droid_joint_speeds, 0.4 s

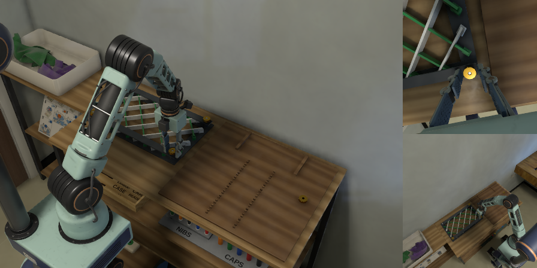R joints 13 33 21 112 -18 38 -162, 480 38 56, 0 1 -100, 3 -100 -1, 39. Torso joints 331. Base. Camera -387 -668 1147, 61 41 -67, 55 -83 0

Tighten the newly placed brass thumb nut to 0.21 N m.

[-0.04, 0.00, -0.03, -0.01, -0.01, 0.01, 0.08, 1.00, 0.000, 0.000, 0.000, 0.000]
